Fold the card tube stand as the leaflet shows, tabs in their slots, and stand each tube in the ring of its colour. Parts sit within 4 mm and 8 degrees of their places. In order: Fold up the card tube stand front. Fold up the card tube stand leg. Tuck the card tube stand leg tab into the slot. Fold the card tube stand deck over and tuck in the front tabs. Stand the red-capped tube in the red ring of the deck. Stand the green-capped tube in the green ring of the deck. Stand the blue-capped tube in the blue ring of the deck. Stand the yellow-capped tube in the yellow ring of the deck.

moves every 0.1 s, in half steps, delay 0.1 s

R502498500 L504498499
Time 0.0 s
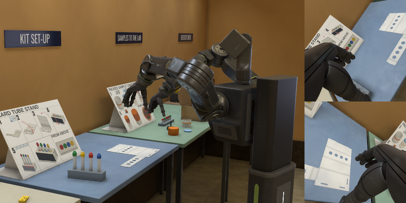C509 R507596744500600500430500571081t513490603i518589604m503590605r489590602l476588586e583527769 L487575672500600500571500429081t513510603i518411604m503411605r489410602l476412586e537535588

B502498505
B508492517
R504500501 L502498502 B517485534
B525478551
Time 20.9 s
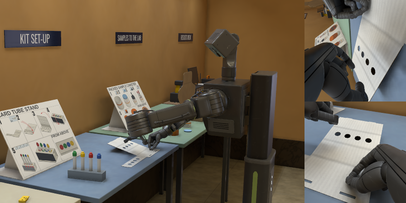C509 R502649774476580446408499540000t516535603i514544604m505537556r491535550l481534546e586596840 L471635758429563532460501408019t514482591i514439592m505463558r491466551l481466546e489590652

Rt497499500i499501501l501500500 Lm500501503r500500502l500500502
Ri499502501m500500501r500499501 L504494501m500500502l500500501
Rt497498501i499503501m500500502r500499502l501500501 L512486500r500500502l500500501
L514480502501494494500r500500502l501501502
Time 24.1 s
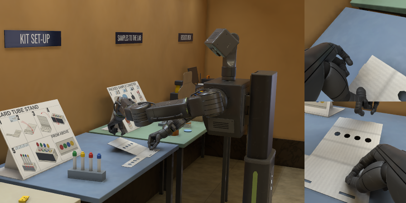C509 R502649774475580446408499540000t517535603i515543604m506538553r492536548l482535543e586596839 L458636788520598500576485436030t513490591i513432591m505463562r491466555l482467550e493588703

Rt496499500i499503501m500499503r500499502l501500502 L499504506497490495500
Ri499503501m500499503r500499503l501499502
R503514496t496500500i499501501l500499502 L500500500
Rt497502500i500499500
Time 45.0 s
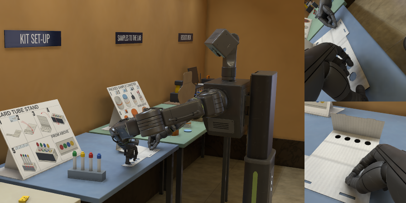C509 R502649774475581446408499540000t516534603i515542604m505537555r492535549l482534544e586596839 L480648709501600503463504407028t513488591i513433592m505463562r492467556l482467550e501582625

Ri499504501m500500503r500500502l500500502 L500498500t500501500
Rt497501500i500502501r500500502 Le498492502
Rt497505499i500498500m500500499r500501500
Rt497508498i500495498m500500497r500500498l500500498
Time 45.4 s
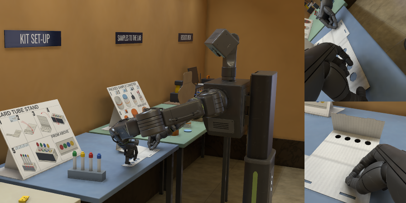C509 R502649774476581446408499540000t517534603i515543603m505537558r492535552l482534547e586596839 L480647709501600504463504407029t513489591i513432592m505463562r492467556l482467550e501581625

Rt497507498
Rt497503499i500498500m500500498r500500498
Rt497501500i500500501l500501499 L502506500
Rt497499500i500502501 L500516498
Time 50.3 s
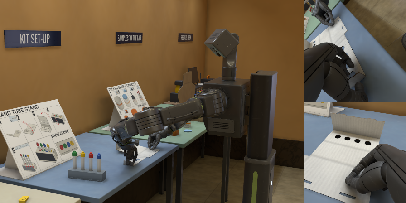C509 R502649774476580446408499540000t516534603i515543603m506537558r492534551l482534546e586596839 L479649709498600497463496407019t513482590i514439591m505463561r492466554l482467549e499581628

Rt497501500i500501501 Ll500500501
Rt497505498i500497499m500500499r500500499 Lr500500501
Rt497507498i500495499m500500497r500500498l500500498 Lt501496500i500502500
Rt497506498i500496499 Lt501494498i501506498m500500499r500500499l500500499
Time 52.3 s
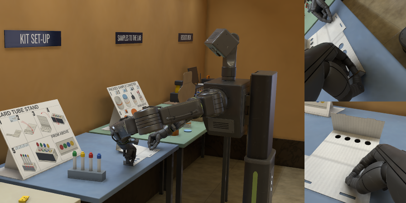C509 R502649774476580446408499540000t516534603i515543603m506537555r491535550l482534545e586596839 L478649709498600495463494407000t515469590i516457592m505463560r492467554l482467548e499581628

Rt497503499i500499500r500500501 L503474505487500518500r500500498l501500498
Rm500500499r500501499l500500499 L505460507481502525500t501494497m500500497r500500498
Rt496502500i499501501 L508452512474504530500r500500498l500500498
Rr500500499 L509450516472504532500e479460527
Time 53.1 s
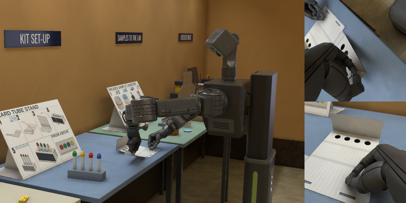C509 R502649774476580446408499540000t516534603i514542603m506537557r492534551l482534546e586596839 L480636713467590470466459415000t515469590i516458591m506463554r492467549l482467544e493571636

Rt496498501m500500503r500500502l500499502 L513456531470508531500e469456572
L514458535472512532500e471446580
Rt496499500i499503501 L516462537472514532500e476434589
L517464540472516530500e482428598
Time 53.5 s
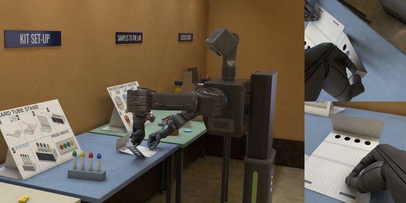C509 R502649774476580446408499540000t516534603i514543603m506537559r492534552l482533548e586595839 L482628718450576459470440426000t515469590i516458591m506462553r492466548l482466543e488563649

L517466540470516529500r499499499l500499499e489426604
Rt497501500i500501501 L517468540470516529500e499424609
Rt497505498i500497499m500500498r500500498l500501498 L517472540470516529500e508426615
Rt497507498i500496499m500500497 L519472544471516527500e519428621
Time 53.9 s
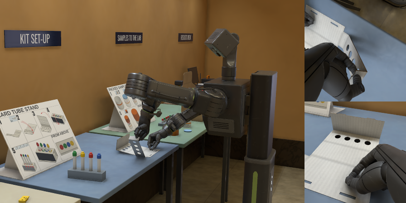C509 R502649774476580446408499540000t516534603i515543603m506537559r492534552l482533547e586596839 L484622724434558453476424440000t515469590i516458591m506462553r491465547l482465543e487550667

Rt497506498r500500498 L520476546471516525500r500499500e529434623
Ri500497499m500500497r500500498l501501498 L520478548469516523500e537442622
Rt497504499i500499500r500500498 L517484542474514520500e536456604
Rt497502499i500501500m500500498r500501498l500501498 L514488533479512517500e534468583
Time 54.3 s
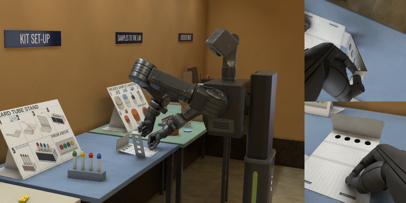C509 R502649774476580446408499540000t516534603i514542603m506537555r492534549l482535545e586596839 L486618732423540451483412456000t515469590i516458591m506462553r491464547l482465543e493540687

Rt497501500 L509492520486508510500e523480551
Ri500501501m500500501r500501500l500499501
Rt497503499i500499500r500500501
Rt497506498i500495499m499500500
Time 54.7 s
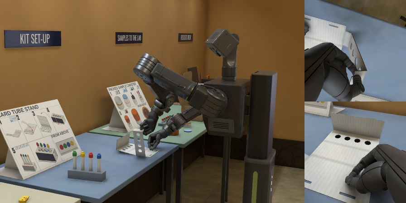C509 R502649774476580446408499540000t517534603i515543603m506537555r492535549l482534545e586596839 L488616735419533451485409462000t515469590i516458591m506462553r491464547l482465543e496537693

Rt497505498i500497499m500500499r499500499l500501499
Rt497504499i500498500m500500498
Rt497502499i499500500
Rt496501500i499502501m500500501
Rt496500500i499503501r500500501l501499501
Rm500500503r500500502l501499502 Lt500494497i501505496
Rr500499503 Lt500498499i500502499
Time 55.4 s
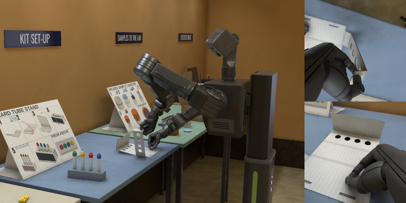C509 R502649774476580446408499540000t517534603i515542603m506537555r491535549l482534544e586596839 L487616735419533451485409462000t515469590i516458591m506462553r491464547l482465543e496537693

Rm500500502l500499502 Lt500501500i500499500
Rt497501500i500502501 Lt500502500
Ri500501501 Lt500502500i499498500
Rm500500499r500501499l500501499 Lt500503500i499498500
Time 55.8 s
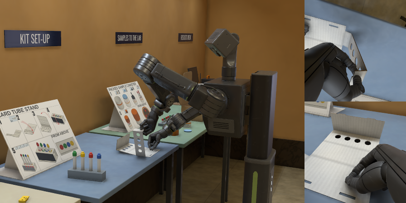C509 R502649774476580446408499540000t517534603i515542603m506537557r491534551l482533547e586596839 L488616735419533451485409462000t515471590i516457591m506462553r491464547l482465543e496537693

Lt500506500i499493500m500500501r500500501l500501501
Rt496500500i499502501 Lt500508500i499488500m500500502r500502503
Rt496499500i499503501m500500501r500500501l501500500 Lt500505500i499490500m500501506r500501505l500501503
Ri499504501l501499501 Lt500501500m500500505r500501503
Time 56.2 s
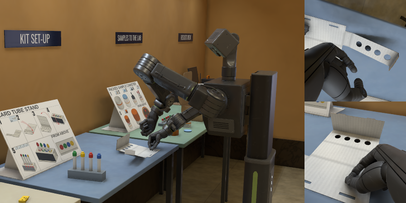C509 R502649774476580446408499540000t517534603i515542603m506537557r491535550l482534546e586596839 L487616735419533451485409462011t515478590i515446591m506463555r492466550l482466544e496537693

Rt496498501m500500502r500499502l501499502 Lt500500501i500497500m500500505r500500502l501501505
Rt496500500i499503501 L499498496504498499500i500498500m500500504r500500502e501492492
Rt497504499i500499500l500501500 L497494491509496494500t499503500i499497500l501501503e504484480
Rt497505498i500497499m500500497r500500498l500500498 L495488483515492486500i499497500r500500502e505470460
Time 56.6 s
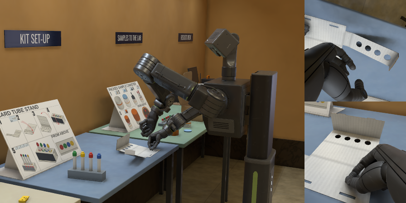C509 R502649774476580446408499540000t517534603i515543603m506537559r491534552l482533547e586596839 L487616735420535451484410460013t514479591i515443591m506463561r492466553l482467549e496536692

Rl500500498 L494482477522490482500m500500501r500500502l500500501e504464442
Rr500500498l500500498 L493478470526486478500t500504500i500496500e498472420
Rm500500498r500500498l500501498 L492474468529484475500t500503500e493486405
Rt497506498i500496499m500500498r500501498 L490474468529484473500t499505500i499495500r500500501e490500395
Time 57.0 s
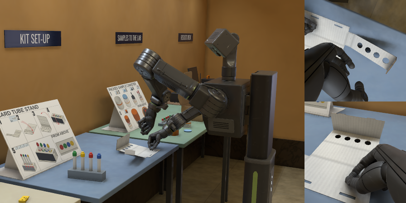C509 R502649774476580446408499540000t517534603i515543603m506537555r492534550l482534545e586596839 L487613730428551452478418447020t514483590i514438592m505463562r492466555l482467550e496531681

Rt497507498m500500498r500501498l500501498 L488476467531484473500t500503500i500498500e493508393
Rm500501498 L488480465531484473500t498506501i499495500
Rr500501499 L488482465531484473500t500503500i500497500
Rt497504499i500498500 L488486465529484473500t500506501i499494501
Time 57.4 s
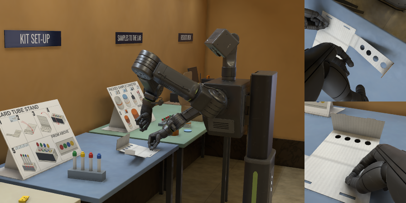C509 R502649774476580446408499540000t516534603i514542603m506538553r492535548l481535543e586596839 L485610725442569457471433431027t513488591i513434592m505463562r492466555l482467550e495533662

Rt497502499i500500501m500500501 L486490465529486473500t500502500i499498500
Rt497501500i500502501m500499502r500500501l501500501 L487498461527488472500t500506504i500494504
Rt496500500i499503501m500499503r500499502l501499502 L485502459528492470500t500504503i500496503
Rt496499500i499504501m500499503r500499503l501499503 L485508457530494469500t500506506i500494506
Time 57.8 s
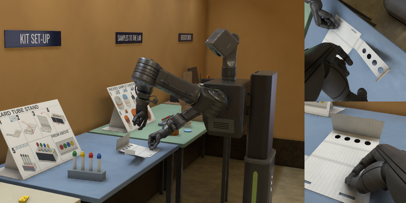C509 R502649774476580446408499540000t517534603i515542603m506537555r492535548l482535544e586596839 L484610719458584466467451419036t513494594i513427595m505463562r492466555l482467550e496540645

Ri499504501m500499503r500499503l500499503 L483512458530494469500t500502502i500499502
Ri499504502m500500503r500500503 L481516458530494469500t500505506i500495506
Rt496500500i499503501r500500502l500500502 L481516458528494468500t500502503i500498503
Rt497504499i500499500r499500500l501500500 L481518456528494468500t500505506i500497506
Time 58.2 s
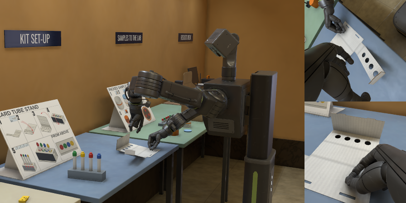C509 R502649774476580446408499540000t517533603i515542603m506537558r492535552l482534547e586596839 L481612712475595481463473411044t513499600i512422601m505463562r492466555l482467550e499551631

Rm500500498r500500498l500500499 L483518456528494468500i500499502
Rl500500498 L483520458530496471500t501505504i500495503e527548450
Rm500500497r500500498 L483518460528496470500t500502502i500497502e526538458
Rt497503499r500501498l500501498 L486516467523496476500t499504501i500496501
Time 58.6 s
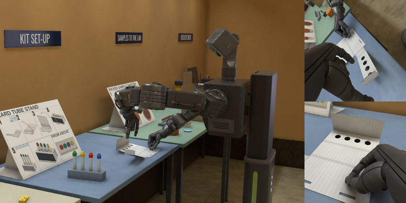C509 R502649774476580446408499540000t517534603i515542603m506537556r492535550l482534545e586596839 L479616706493600497462495408052t513504605i512417605m505463562r492466555l482467550e504559622

Rt496502499i499501500l500501499 L488512476518496481500
Rt496502500i499501501 L494508487
Rt496501500m500500501r500500501l501500501
Rt497505499i500498500
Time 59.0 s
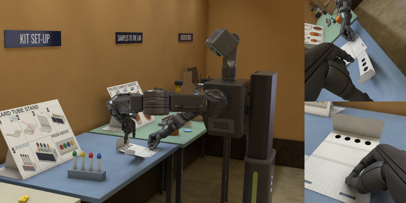C509 R502649774476581446408499540000t516534603i514542603m506537555r492535549l482534545e586596839 L478617703501600505464506407055t512506604i512415605m505463562r492466555l482467550e506562619

Rt497503499i500499500m500500499r500500499l501500500
Rt497502499i500501500m500500499r500500499
Rt497500500i500502501m499500500r499500500
Rt496499500i499504501m500500502r500499502l500499501 L499506496502500498500t500501500i500499500
Rm500500503l500499502 L496520487505500497500
Rr500500502 L490540474511500496500t501503499i501497499
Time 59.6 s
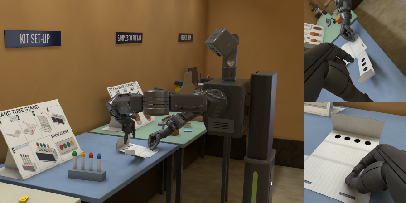C509 R502649774476580446408499540000t517534603i515542603m505537556r492535550l482534545e586596839 L477618702502600506464506407056t512507604i512414605m505463562r492466555l482467550e506563619

Rt497502500i500501501r500500501 L485564461516502493500
R502514498t497506498i500496499m500500499r500500499l500500499 L485580459516502493500i500497499
Rt497508497i500495498m500500497r500500498 L488586467i500497499
Rt497506498i500496499l501501498 L495584483t500501500
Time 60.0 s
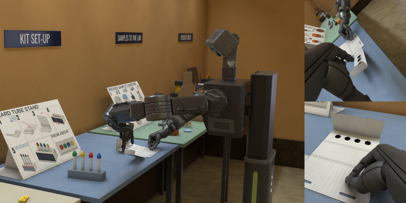C509 R502649774476581446408499540000t516534603i514542603m506537557r492534551l482533546e586596839 L475628697506599514463515408059t513510603i513413605m505463562r492466555l482467550e507569617

Rt497505499i500498500m500500498r500500498 L499582496498500502500
Rt497504499i500499500m500500498r500501498l500501499 L505568507
Rt497502499i500501500 L511546520
Rt497501500i500502501m500500501r500501500 L513514529502500500500
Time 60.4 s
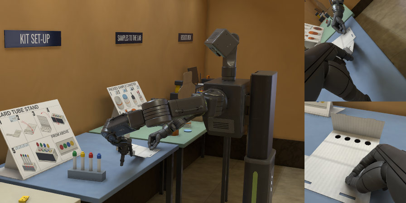C509 R502649774476581446408499540000t517534603i514542603m506537554r492535548l482534544e586596839 L475641696506599514463515408061t513511603i513411604m505463562r492466555l482467550e505572619

Rt496499500i499503501r500500501l500500501 L512486533509500497500
Rt496501500i499501501m500500502r500499502 L514462535517500495500
L519442544526500490500
Rl501499501 L523432555528500489500
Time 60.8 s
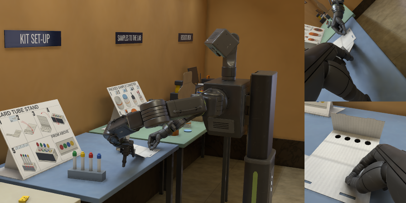C509 R502649774476581446408499540000t517534603i514542603m506537556r492535550l482535545e586596839 L477639701508598519463521409061t513511603i513411604m505463562r492466555l482467550e505573620

Rt497500500i500502501 L526432568522500490500
Ri499503501m500500501r500500501 L531442577516500493500
Rt496499500m500500502l500500501 L535454588e472486532
Rt496498501i499504502r500500501 L538468592e464484542
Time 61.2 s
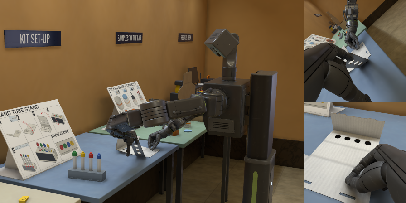C509 R502649774476581446408499540000t517534603i514542603m506537557r492534551l482534546e586596839 L482628713513594531465533413061t513511603i513411604m505463562r492466555l482467550e502572622

Rt496499500i499503501m500500502r500500501l500500501 L542482597e460484556
Rt497501500i500502501m500500501 L540496597e458488562
Rt496500500 L540508595e457500568
Rt496501500m500500499 L535520588e462510564
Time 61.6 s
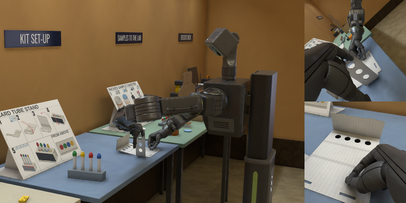C509 R502649774476581446408499540000t517534603i515542603m506537559r492534552l482534547e586596839 L488626729513594531465534413061t513511603i513411604m505463562r492466555l482467550e495569632

Ri499501501r500500499l500500499e497510495 L532530581e466520565
L530538570e470522564
Rm500500499 L526544560e475522559
Rt496500500i499503501 L522546549e481522551
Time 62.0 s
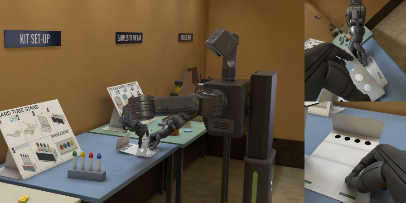C509 R502649774476581446408499540000t517534604i514542603m506537558r492534551l482534546e587596839 L494631743513594532465534413061t513511603i513411604m505463562r492466555l482467550e490572643

Rt496499500i499504501l500500501 L517542542e487526540
Rm500500501r500500501 L511532530
Rt496498501i499504502m500500502r500500502 L507518518
Rt497501500i500501501
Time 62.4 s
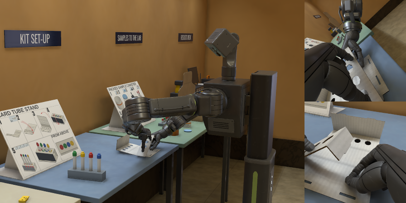C509 R502649774476580446408499540000t517534603i514543603m506537558r492534551l482534547e586596839 L496637749513594532465534413061t513511603i513411604m505463562r492466555l482467550e488576649

R502516498t497503499i500499500m500500499r500500499l501500499 L502502500
Rt497502499i500500501m500500498
Rt496501500i499502501
Rt496500500i499503501
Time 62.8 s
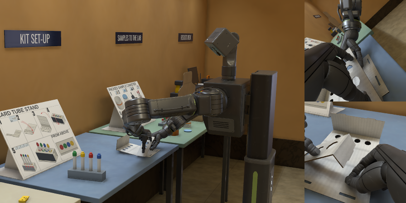C509 R502649774476580446408499540000t517534603i515542603m506537557r492534551l482534546e587596839 L496638750513594532465535413061t513511603i513411604m505463562r492466555l482467550e488576649

Rt496499500i499504501m500500501
R500500500500500500500i499504501r500500501l500500501
R502502500500500498500m500500502
R502498500t497503499i500499500m500500501
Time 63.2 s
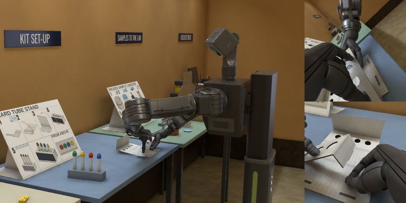C509 R502649774476580446408499540000t517533603i514543603m506537558r492534551l482534546e587596839 L496638750513594532465535413061t513511603i513411604m505463562r492466555l482467550e488576649

R504494501t497507498i500496499m500500498r499501498l500500499
R505490505t498508497i501495498l500500498
R508488514502498500500t499506498i501495498r500500498
R512488526502496498500t498495502i499505502m499499506r500499505l500499504
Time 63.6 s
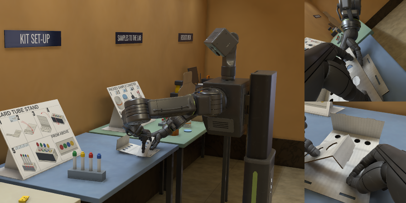C509 R502648774476581446408500540000t515535603i514544604m506537557r491535550l482534545e587594840 L496638750513594532465535413061t513511603i513411604m505463562r492466555l482467550e488576649

R514490537500494498500
R511494530t498496501
hold
hold
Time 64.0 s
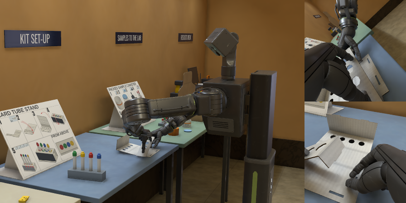C509 R504646780478581446407501538000t513530605i513548606m505536563r491534555l482533549e591591842 L496638750513594532465534413061t513511603i513411604m505463562r492466555l482467550e488576649

hold
R505502507
R507504516500498502500
hold
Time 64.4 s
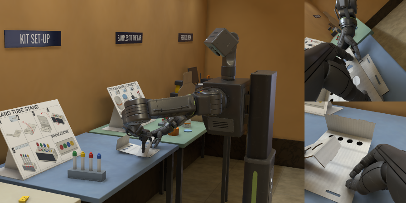C509 R504647781479581445407501537000t513530605i513548606m505536563r491534555l482533550e592591842 L496638750513594532465535413061t513511603i513411604m505463562r492466555l482467550e488576649

R504504509
hold
hold
hold
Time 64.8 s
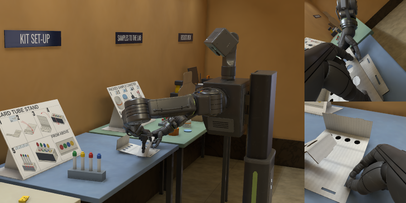C509 R505647782479581445407500537000t513530605i513548606m505536563r491534555l482533550e593590842 L496638750513594532465534413061t513511603i513411604m505463562r492466555l482467550e488576649

hold
R500500500
R500502502502500500500
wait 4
R502502498
R502506498
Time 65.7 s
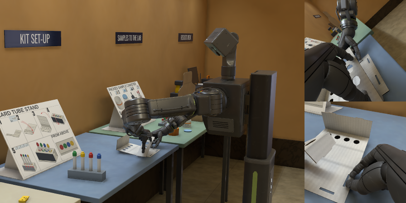C509 R504648782478581446407500537000t513530605i513548606m505536563r491534555l482533550e593590842 L496638750513594532465534413061t513511603i513411604m505463562r492466555l482467550e488576649

R502510498498498500500
R502514498
hold
R502512498
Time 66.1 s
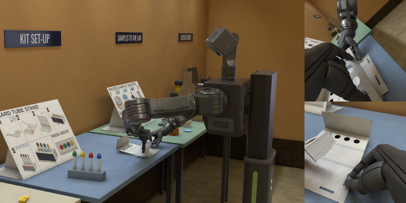C509 R505648783479581445407500536000t514530604i514548606m505536563r491534555l482533550e593591842 L496638750513594532465534413061t513511603i513411604m505463562r492466555l482467550e488576649

R502510498t498499500
hold
Rt497499500
R503510496i499501499
hold
Rt496499500
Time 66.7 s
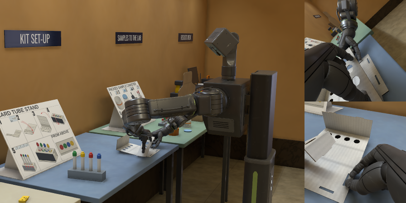C509 R505648782479581445407500536000t514531604i513549605m505536563r491534555l482533550e593591842 L496638750513594532465534413061t513511603i513411604m505463562r492466555l482467550e488576649

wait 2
Ri499500501 L500512498493498503500
Rt495498501 L499526496489498504500
L499538494493498503500
L497538493502498500500
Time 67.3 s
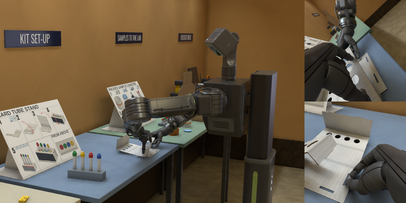C509 R505648783479581445407500536000t514531604i513548605m505536563r491534555l482533550e593591842 L496640749512595529465531411061t513511603i513411604m505463562r492466555l482467550e487576650

Rt494498500 L499528494
Ri499501500
Rt494497500 L502504502
Ri499502500 L504500509
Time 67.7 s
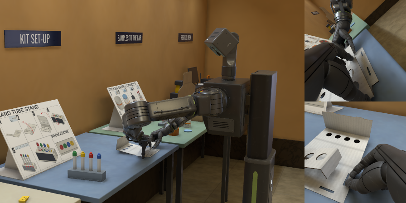C509 R505648782479581445407500536000t514531604i513548605m505536563r491534555l482533550e593591842 L496645749512595530466533412061t513511603i513411604m505463562r492466555l482467550e488580649

L506500513
Rt493497500 L506500511498500500500
hold
L503498505
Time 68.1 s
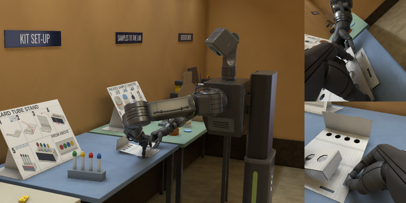C509 R505648782479581445407500536000t514531604i513549605m505536563r491534555l482533550e593591842 L497645750512595530466532412062t513511603i513411604m505463562r492466555l482467550e488579651

L503496507493500503500
Rt492496501 L504494509489500504500
L506492513487500506500
L507494516487500506500t500497501
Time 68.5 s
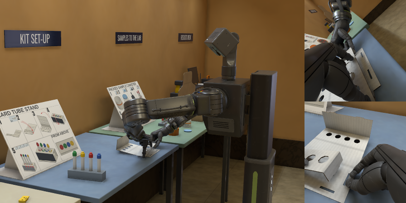C509 R505648782479581445407500536000t513531604i513549605m505536563r491534555l482533550e593590842 L497644751510596526466528410063t513513603i513411604m505463562r492466555l482467550e486575655

Ri499501501 L507496518487500506500
Rt492495500 L507498518489500504500t500495502
Rt492494500 L505498515491500504500t500494502
L506500513491500503500t500493502
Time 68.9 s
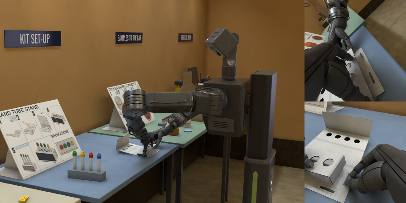C509 R505648782479581445407500536000t513531604i513548606m505536563r491534555l482533550e593590842 L498644754507598519465521409065t513514602i513411604m505463562r492466555l482467550e485568662

L504500511t500492503
Ri499502500
Rt491495501 Lt500493502
Ri499503500 Lt500496501
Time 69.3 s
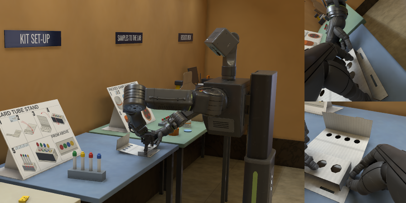C509 R505648782479580445407500536000t513530604i513548606m505536563r491534555l482533550e593591842 L499644755506599516465517408060t513510603i513411604m505463562r492466555l482467550e485566665

hold
Rt491494500
Rt491493500i500499500 L500496498502500500500
L497486491506500499500t500496501e502504476
L496466489e504490476
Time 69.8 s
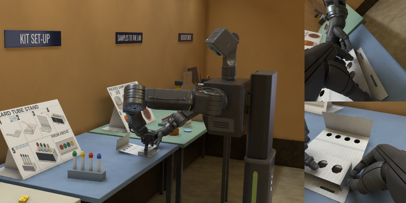C509 R505648782479581445407500536000t513530604i513549606m505536563r491534555l482533550e593591842 L499643755506598516465518408060t513509603i513411604m505463562r492466555l482467550e485565664

L491440494500500500500e505462483
L489430504491494503500t500502500
L483436513484484501500t500504499
L480452519480472498500t500504499e514414547
